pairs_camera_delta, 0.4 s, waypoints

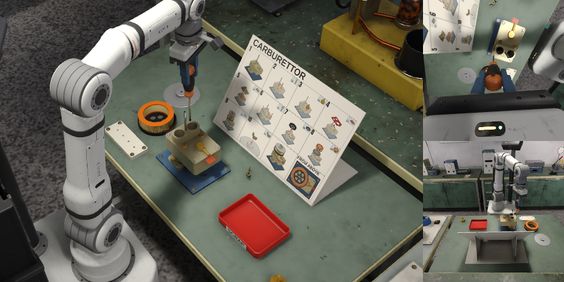R -58 -172 1541, 0 68 73, -48 64 -60, 31. Base. Camera 1292, 0 -68 -73

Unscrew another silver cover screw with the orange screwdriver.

position x=+2 y=-1 z=+4 rotation rx=-0.4 ry=-38.3 rz=-40.9 grip=-31 | base forward=+0 left=+0 turn_left=+0.0
